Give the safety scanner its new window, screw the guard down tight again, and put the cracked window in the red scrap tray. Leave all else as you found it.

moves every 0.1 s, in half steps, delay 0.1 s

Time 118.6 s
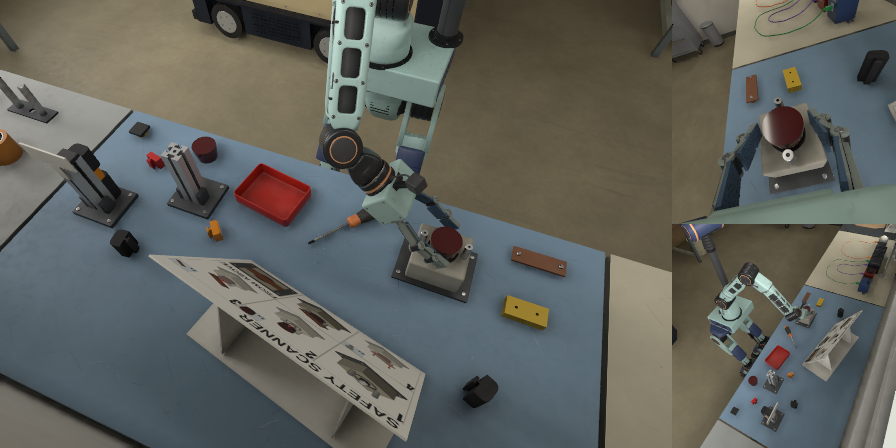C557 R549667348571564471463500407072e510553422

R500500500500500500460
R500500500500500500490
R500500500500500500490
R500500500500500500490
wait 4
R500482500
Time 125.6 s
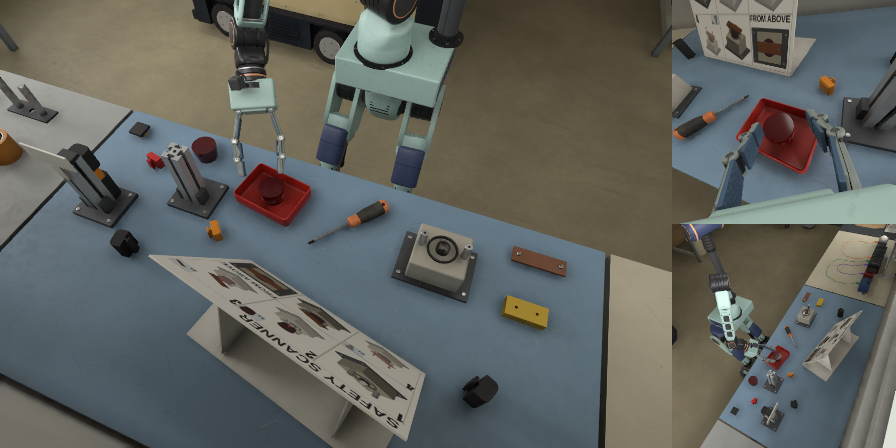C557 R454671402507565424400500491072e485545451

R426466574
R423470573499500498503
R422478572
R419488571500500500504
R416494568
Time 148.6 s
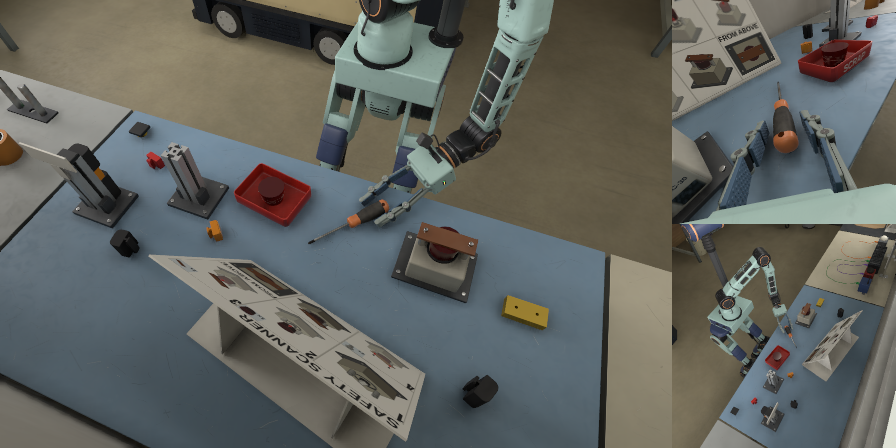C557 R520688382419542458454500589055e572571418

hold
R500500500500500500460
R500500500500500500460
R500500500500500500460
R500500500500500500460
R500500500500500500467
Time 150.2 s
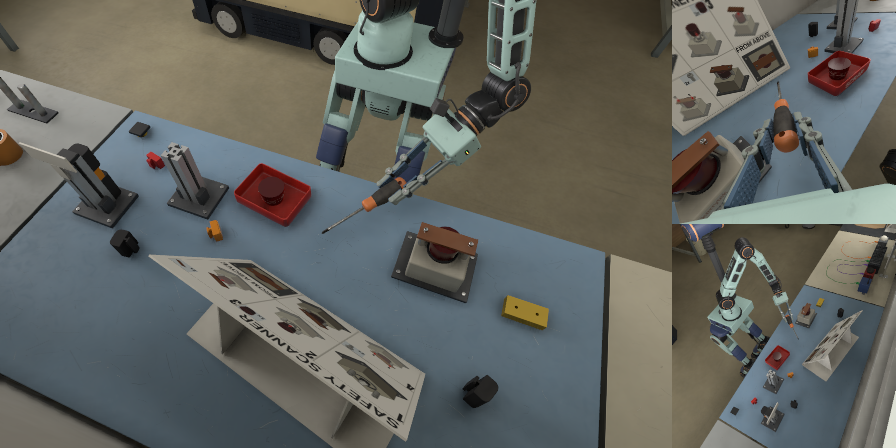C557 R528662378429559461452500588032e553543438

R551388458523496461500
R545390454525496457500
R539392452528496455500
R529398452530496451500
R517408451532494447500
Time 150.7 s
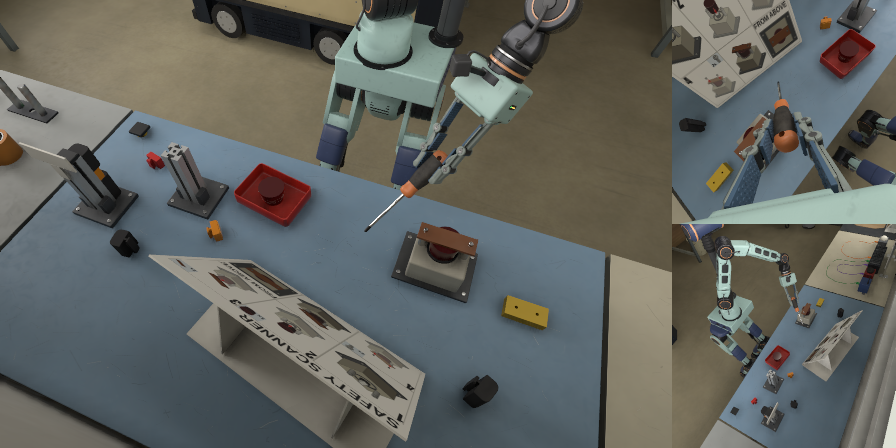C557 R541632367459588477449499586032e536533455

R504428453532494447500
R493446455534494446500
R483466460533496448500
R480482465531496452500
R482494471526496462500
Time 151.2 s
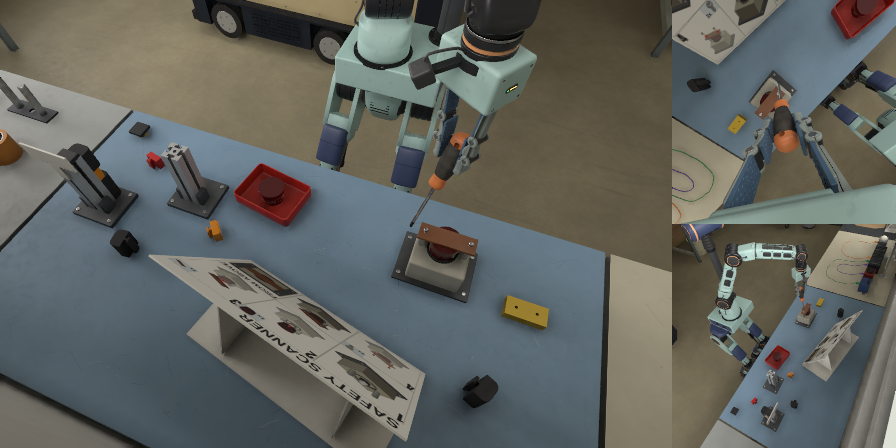C557 R542613355508600505444500583032e527539439

R486500478520498474500
R493504488512500486500
R499504496505500493500
hold
hold
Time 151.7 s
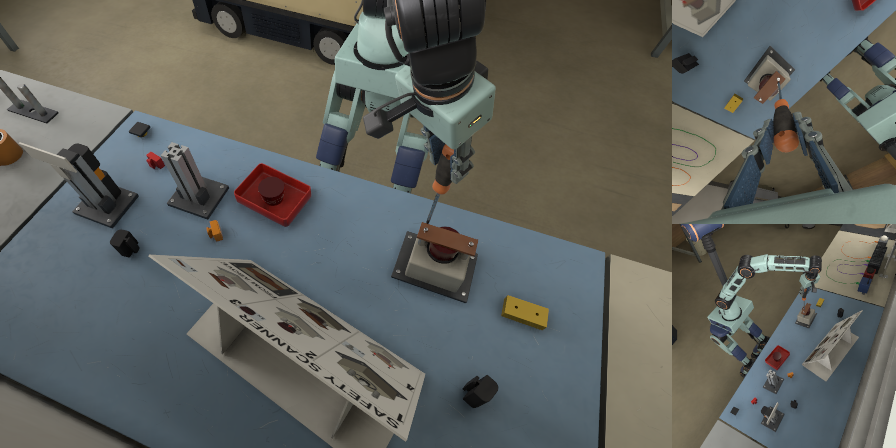C557 R539612351529594520442500582032e520549425

hold
R498514501502500499500
R498526501
R499526498502500499500
R499518498
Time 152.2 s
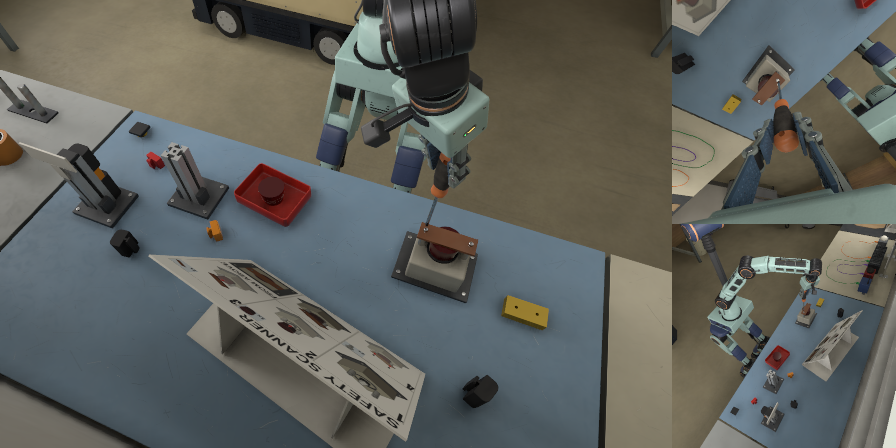C557 R539616351529593521442500582032e519549424

R500516500
R500514500
hold
hold
R503500500502500499500
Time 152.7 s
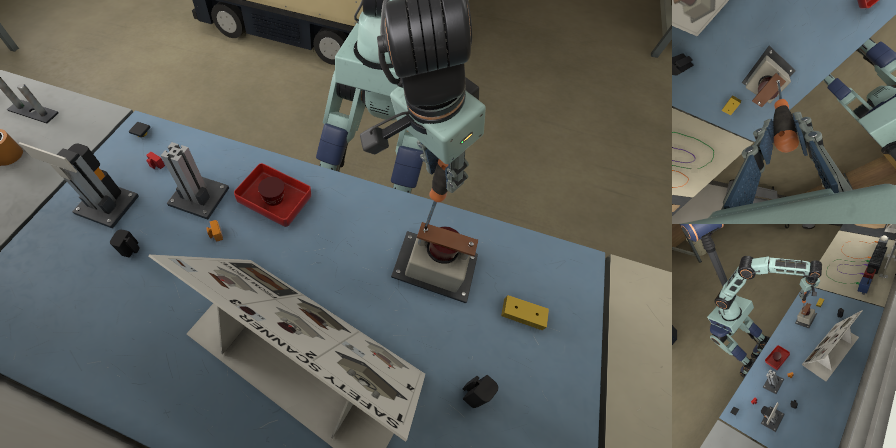C557 R539618351530593521442500582032e519550424

R504492502
R504490502
hold
hold
hold
R499504498
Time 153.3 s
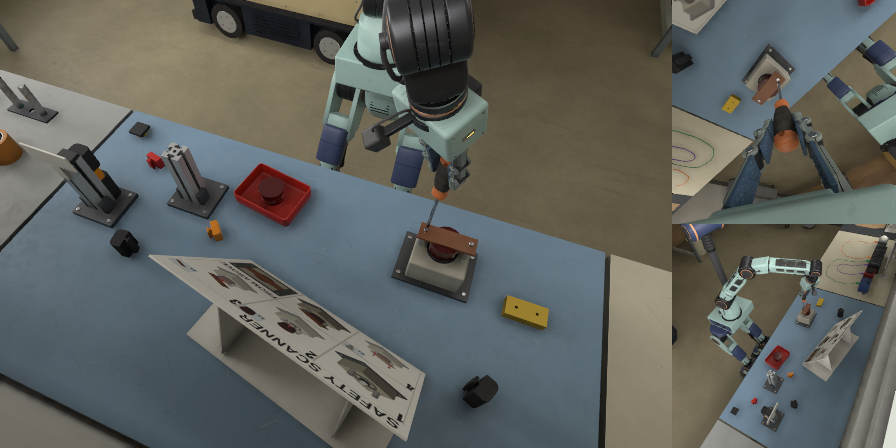C557 R539617351530593521442500582032e519550424

R498508497
R498512497
R499512498
hold
hold
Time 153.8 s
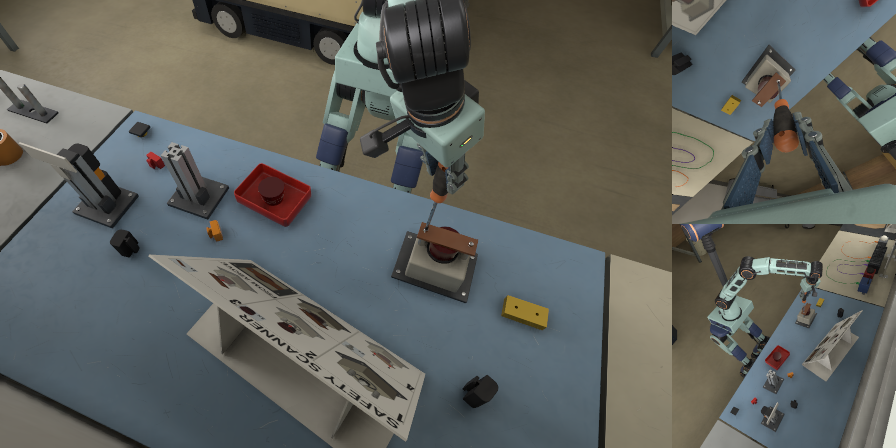C557 R539619350530593522442500582032e519550423

R500506500493500508500
R500508500486500518500
R502508499485500522500
R502508499485500522500
R500508497483500521500
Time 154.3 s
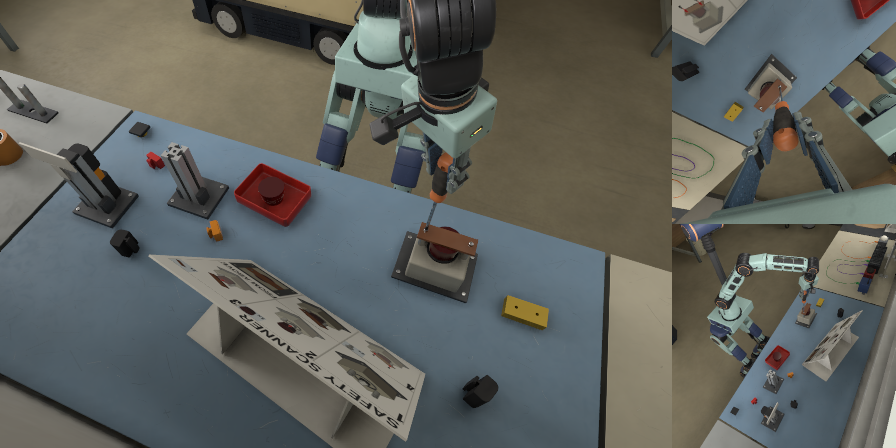C557 R539619351521597515442500582032e522546428

R500508497482500522500
R500508497482500522500
R502508499483500521500
hold
hold
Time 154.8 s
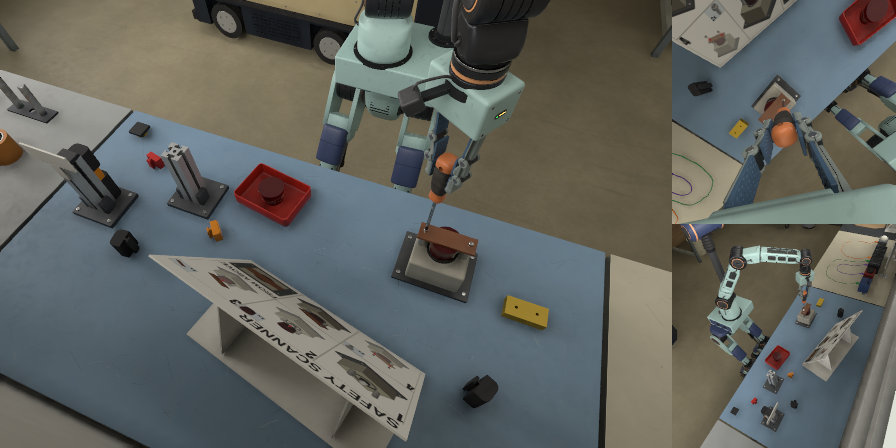C557 R539619351502600502442499582032e528540437

hold
R500508500
R501506504497508500500
R502506503498546501500
R502506503500586500500
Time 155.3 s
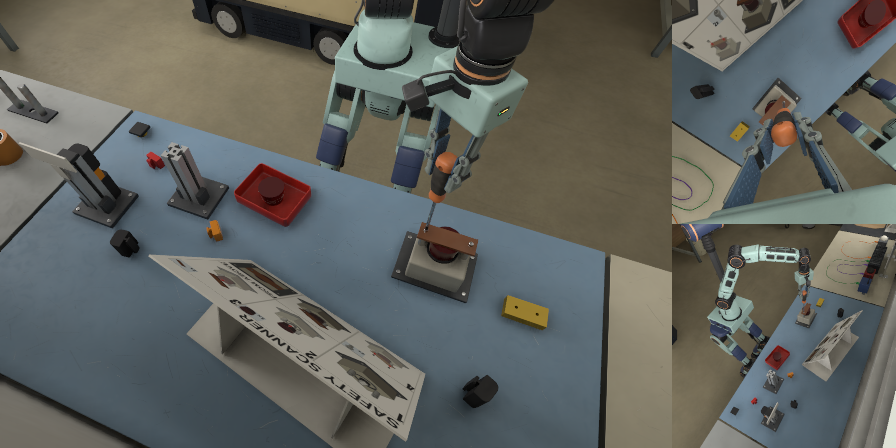C557 R539619352500600500445500583031e528539438

R502506503500604500500
R502506503500610500500e522498505
R504506502500612500500
R504506502500612500500
R503506500502610499500
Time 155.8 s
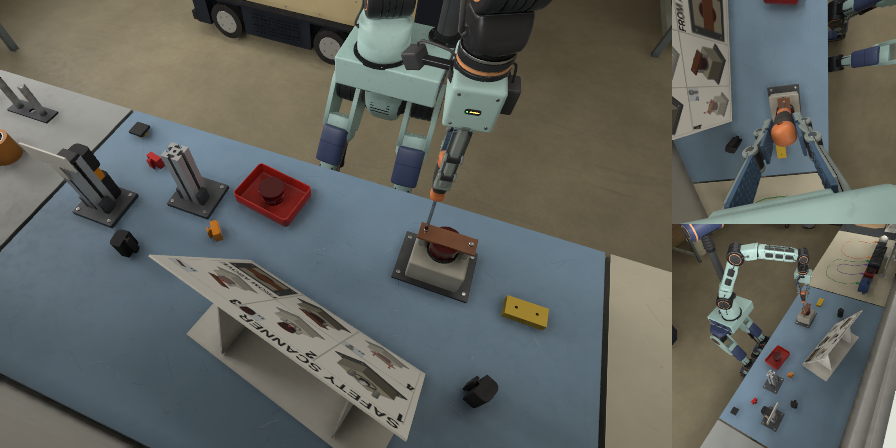C557 R540619353500600500533500594031e532539440

R501506502500612497500
R506506501500610500500
R506504501500610500500
R503504498502612499500
R502504499500608497500
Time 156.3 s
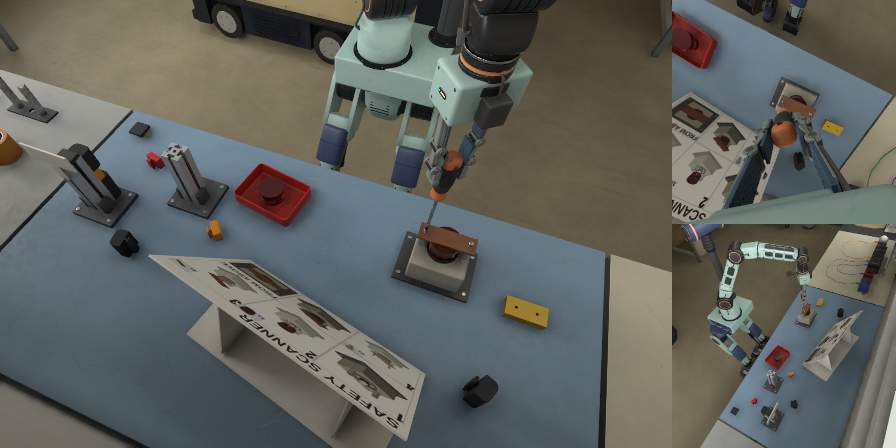C557 R541619353499600500598501520031e536539440

R506504498500608500500
R506504498500610500500
R502504493502612499500
R499504496500610497500
R500504497499612498500e523502500
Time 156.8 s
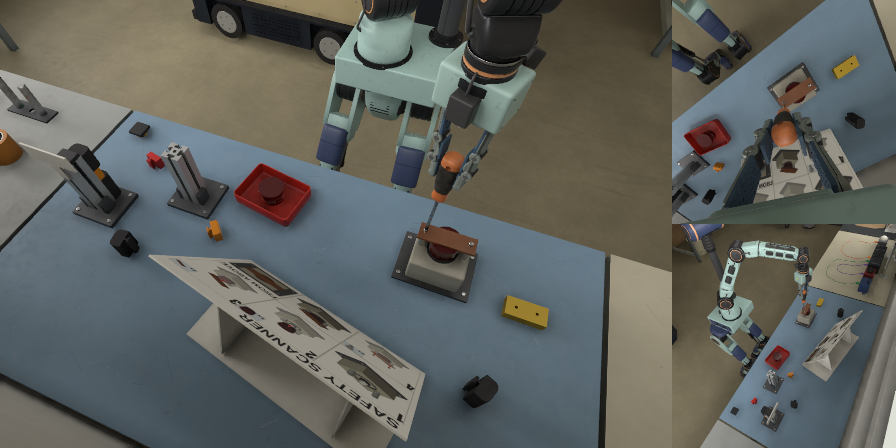C557 R541619352500600500568500427031e540540439

R503504498498610501500
R500504497500610500500
R500504497500610500500
R497504500499610498500
R499504498500602500500
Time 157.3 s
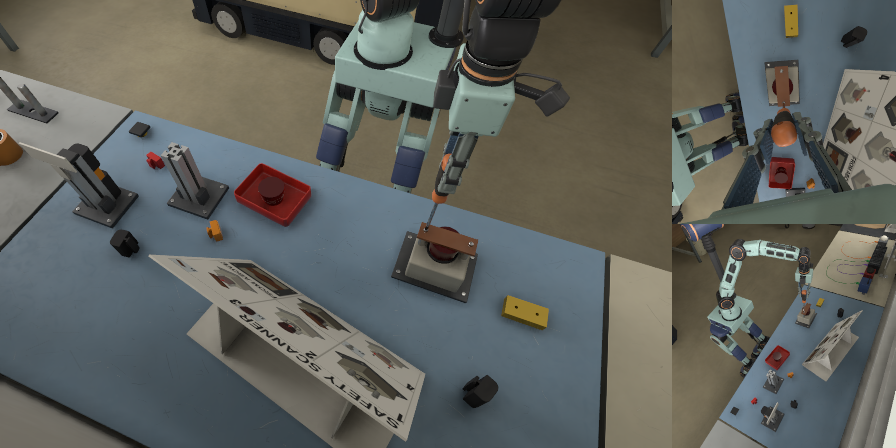C557 R541619351500600500472500404031e545541439

R500494500500566500500
R500484500500518500500
R501484502500458500500
R501492502500414500500
R502500499502396499500
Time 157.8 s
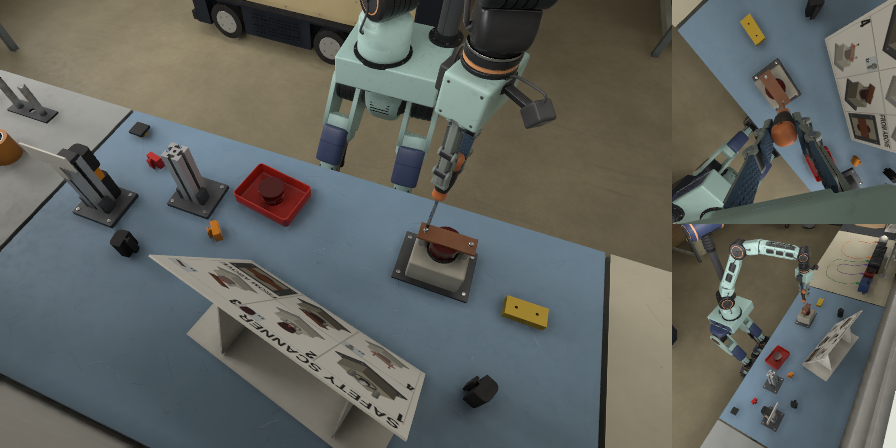C557 R541617351500600500441500420031e546541439

R503500500502392499500
R502500503500394500500
R502498503500394500500
R500498503500392500500
R500500503500392500500
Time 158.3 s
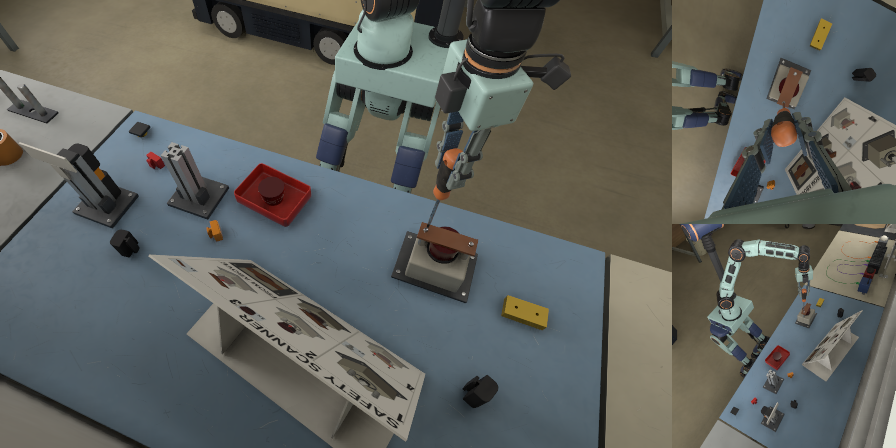C557 R542617352500600500535500406031e541540439

R498500504500392500500
R498500504500392500500
R498500504500394500500
R497500502500392500500e492498503
R496498501500392500500
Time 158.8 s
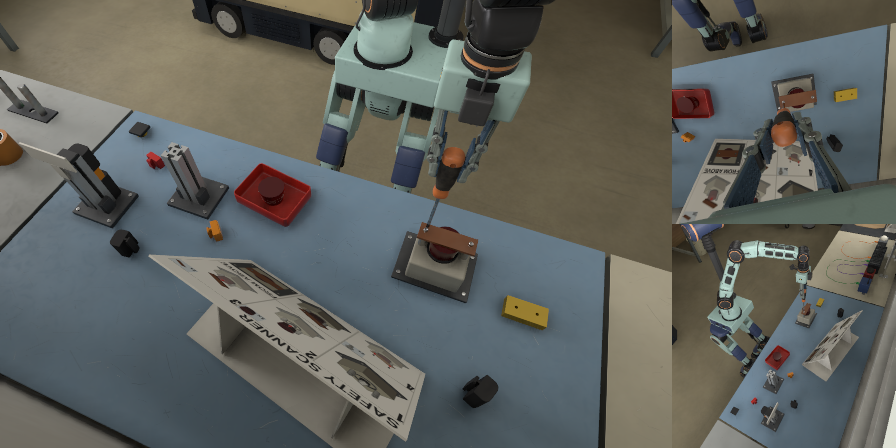C557 R541617353500600500598500481031e537539440

R498500501500392500500
R496500501500392500500
R496498501500392500500
R496498498500392500500
R498500497500392500500
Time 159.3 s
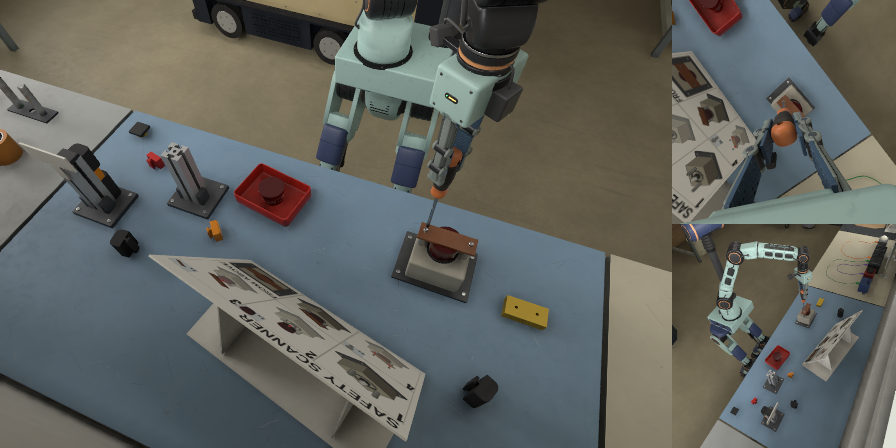C557 R540617353500600500568500573031e533538440

R498500497500390500500
R499500498498392501500
R499500498498392501500
R500498497500392500500
R499500496500392500500
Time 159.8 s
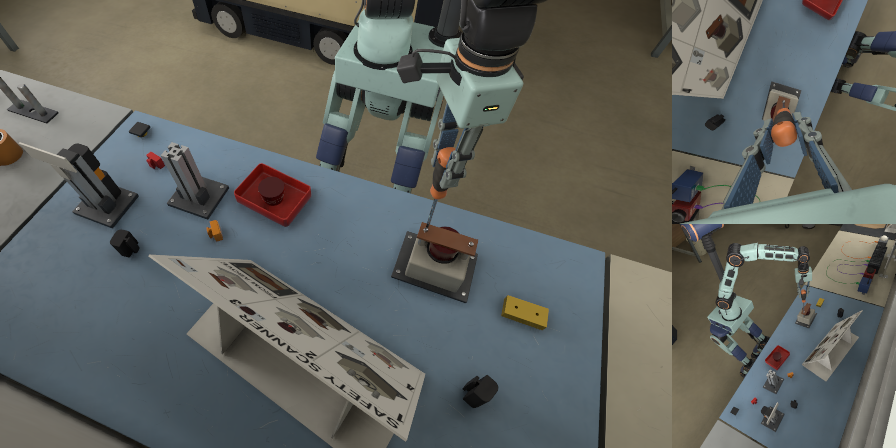C557 R540617352500600500473500596031e529539439

R502502496500400500500
R500506497500438500500
R499510498
R500512500
R501512502500500500500
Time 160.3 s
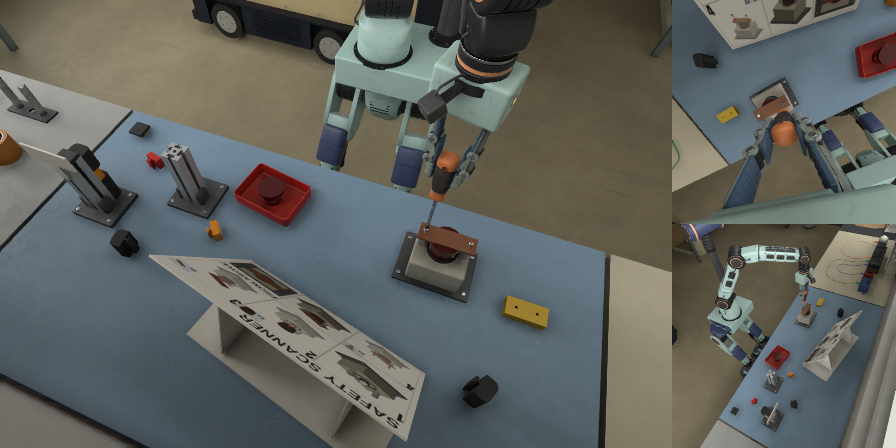C557 R540618351500600500418500557031e527539438

hold
hold
hold
R501506502500546500500
R500506503500590500500
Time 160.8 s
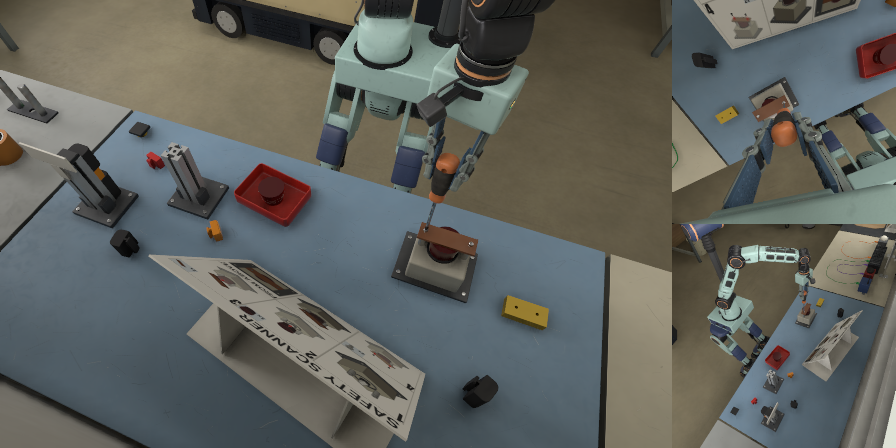C557 R540619351500600500418500557031e527539438

R502506503500606500500e521498504
R501506502502608499500
R501506502502612499500
R502506503500610500500
R504506505500610500500
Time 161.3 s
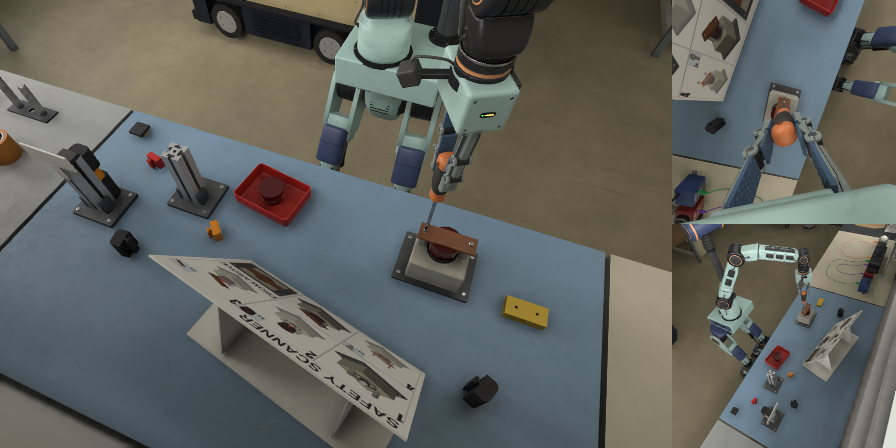C557 R540619352500600500497500600031e531539439

R505506503500608500500
R503506500502610499500
R504506499502610499500
R502506503500610497500
R505506503499610498500
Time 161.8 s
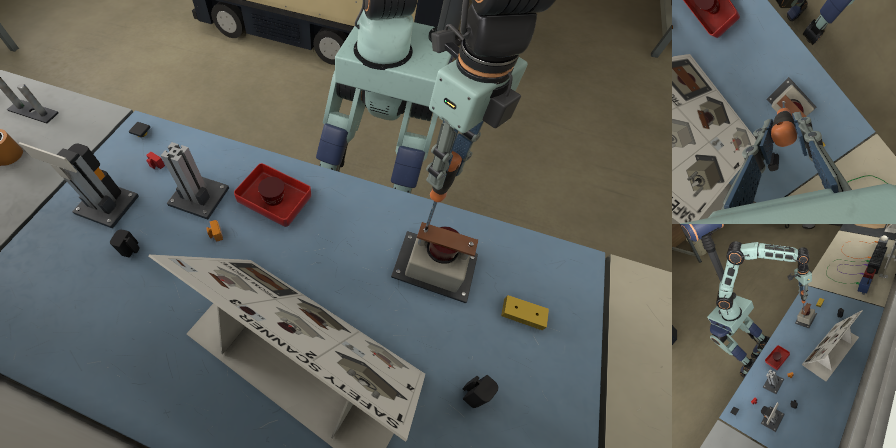C557 R540619353500600500583500555031e534539440

R504504499502610499500
R506504498502608499500e522506493
R503504498500608497500
R504504499499610498500
R503504495502610499500
